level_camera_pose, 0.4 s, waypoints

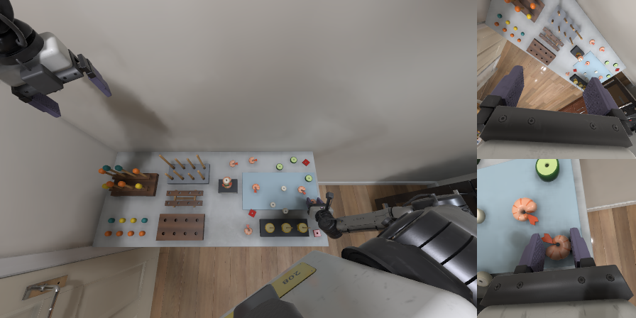R 379 895 115, -1 74 67, 100 0 1, 42. L -333 288 251, 0 100 0, 86 0 50, 94. Base. Head -30 69. Camera 925, 0 93 36, 100 0 0
R595724279499574567600500501042 L417572313500600500586500550094 B500500500 E500500

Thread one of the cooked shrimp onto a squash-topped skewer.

R595723279499574567600500501037 E504498
